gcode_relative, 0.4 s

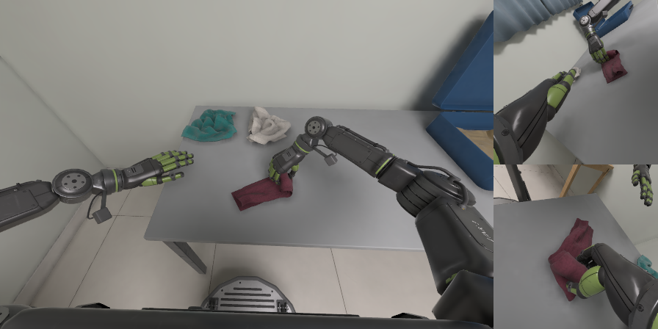R 489 -125 786, 3 -8 -100, -34 93 -9, 29, tips 15 25 125, 21 68 125, 4 68 125, -12 69 122, -28 71 109. L 410 247 859, 26 -32 -91, -58 70 -42, 29, tips 55 -104 74, 27 -143 97, 4 -153 102, -18 -145 97, -40 -123 85. Base. Head 1 50. Camera 99 3 1332, 64 2 -77, 3 -100 0

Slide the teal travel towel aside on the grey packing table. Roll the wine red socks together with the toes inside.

T1 G91 G1 X0.5 Y-1.0 Z7.7 A1.4 B0.7 C-0.5 S36.0
T1 M100 (thumb) -0.1 -2.9 0.0
T1 M100 (index) 0.0 4.4 0.1
T1 M100 (middle) -0.1 4.2 0.2
T1 M100 (ring) 0.0 3.4 0.0
T1 M100 (little) -0.2 3.1 0.0
T2 G91 G1 X0.0 Y0.0 Z0.0 A0.0 B0.0 C0.0 S29.1
